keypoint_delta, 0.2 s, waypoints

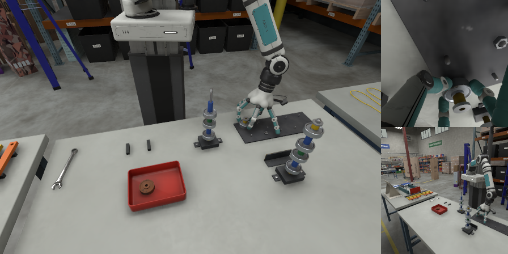R 253 560 656, -24 96 -16, -80 -29 -53, 50, tips 0 5 138, 112 -36 129, 29 37 148, -29 38 147, -111 -36 129. Base. Camera 575, -1 67 74, 100 1 0

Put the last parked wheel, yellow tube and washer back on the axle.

R494439496489496493512504509t500500500i500500500m491497499r509497499l499500500 B500500500
